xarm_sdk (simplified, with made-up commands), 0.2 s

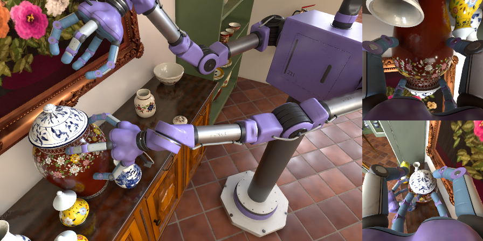R 894 -257 1412, 82 19 -55, -21 -78 -59, 91, tips 0 -61 179, 49 0 179, 0 50 179, -51 0 179. L 934 -170 1155, 67 -63 -38, 29 70 -65, 159, tips 0 89 179, 90 0 179, 0 -89 179, -89 0 179. Camera 941 350 1701, -40 -60 -69, -84 55 0
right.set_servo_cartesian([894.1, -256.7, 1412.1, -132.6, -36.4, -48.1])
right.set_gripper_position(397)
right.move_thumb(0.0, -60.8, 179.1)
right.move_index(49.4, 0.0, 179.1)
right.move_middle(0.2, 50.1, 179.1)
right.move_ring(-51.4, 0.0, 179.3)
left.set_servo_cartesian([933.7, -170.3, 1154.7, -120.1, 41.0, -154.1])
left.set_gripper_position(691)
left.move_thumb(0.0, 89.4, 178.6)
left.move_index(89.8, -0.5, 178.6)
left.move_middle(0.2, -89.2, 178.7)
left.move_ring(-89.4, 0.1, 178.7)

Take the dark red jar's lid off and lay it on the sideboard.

right.set_servo_cartesian([894.2, -256.7, 1412.1, -132.6, -36.4, -48.1])
right.set_gripper_position(345)
right.move_thumb(0.0, -50.8, 179.0)
right.move_index(48.2, 0.0, 179.0)
right.move_middle(0.2, 47.7, 179.1)
right.move_ring(-47.9, 0.0, 179.3)
left.set_servo_cartesian([933.8, -170.0, 1154.5, -120.1, 41.0, -154.1])
left.set_gripper_position(590)
left.move_thumb(0.0, 76.8, 178.6)
left.move_index(76.8, -0.5, 178.6)
left.move_middle(0.2, -77.1, 178.7)
left.move_ring(-77.3, 0.1, 178.7)
